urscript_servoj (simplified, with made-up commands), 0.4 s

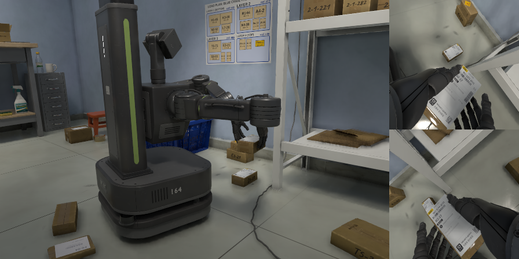R joints 94 74 -96 126 -87 58 -65, 433 -174 345, -8 85 -53, 53 -41 -74, 23, tips 58 74 72, 26 105 95, 5 113 100, -17 106 95, -37 89 83. L joints 99 -4 -99 104 -114 81 42, 432 -170 345, 55 -65 -52, -8 -67 74, 23, tips 58 -74 73, 26 -105 94, 5 -113 99, -17 -106 95, -37 -89 82. Torso joints 58. Base. Camera -473 -1145 673, 51 83 -22, 85 -53 -3
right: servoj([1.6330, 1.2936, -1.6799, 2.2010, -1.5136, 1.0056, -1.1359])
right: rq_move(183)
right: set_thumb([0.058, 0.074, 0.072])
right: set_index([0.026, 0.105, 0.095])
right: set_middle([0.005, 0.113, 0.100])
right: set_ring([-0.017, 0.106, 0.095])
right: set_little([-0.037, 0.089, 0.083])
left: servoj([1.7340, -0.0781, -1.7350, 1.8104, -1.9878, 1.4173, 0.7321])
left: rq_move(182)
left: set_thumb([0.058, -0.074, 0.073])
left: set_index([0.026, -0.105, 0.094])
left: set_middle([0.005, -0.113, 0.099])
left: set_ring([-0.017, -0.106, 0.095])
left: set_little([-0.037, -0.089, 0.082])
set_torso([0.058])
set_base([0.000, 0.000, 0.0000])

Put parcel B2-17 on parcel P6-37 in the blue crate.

right: servoj([1.6223, 1.1252, -1.6457, 2.0602, -1.2941, 1.0646, -1.5196])
right: rq_move(231)
right: set_thumb([0.058, 0.073, 0.072])
right: set_index([0.025, 0.101, 0.097])
right: set_middle([0.005, 0.107, 0.104])
right: set_ring([-0.017, 0.100, 0.098])
right: set_little([-0.037, 0.087, 0.084])
left: servoj([1.9018, -0.1381, -1.8287, 1.8084, -1.8122, 1.4500, 1.1177])
left: rq_move(230)
left: set_index([0.025, -0.103, 0.096])
left: set_middle([0.005, -0.108, 0.102])
left: set_ring([-0.016, -0.099, 0.100])
left: set_little([-0.036, -0.087, 0.084])
